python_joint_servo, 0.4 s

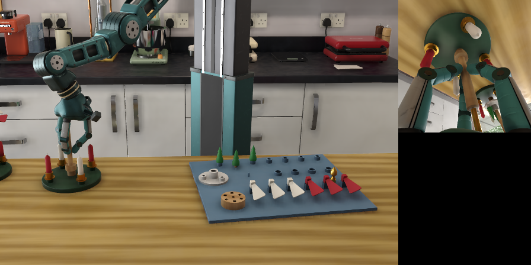R joints -6 49 35 14 -110 30, 588 65 97, 16 -7 -98, 91 -38 18, 9, tips 0 -13 152, 11 6 151, -11 6 151. Torso joints 823. Base. Camera 1215 1168 600, -68 -65 -35, -69 72 1
arm.servo_j([-0.103, 0.857, 0.604, 0.251, -1.917, 0.530])
arm.gripper.move(0.009)
arm.move_thumb(0.000, -0.013, 0.152)
arm.move_index(0.011, 0.006, 0.151)
arm.move_middle(-0.011, 0.006, 0.151)
torso.move(0.823)
base.move(0.000, 0.000, 0.000)

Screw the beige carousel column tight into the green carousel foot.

arm.servo_j([-0.074, 0.738, 0.851, 0.510, -1.695, 1.386])
arm.gripper.move(0.000)
arm.move_thumb(0.000, 0.000, 0.145)
arm.move_index(-0.003, -0.002, 0.142)
arm.move_middle(0.004, -0.004, 0.141)
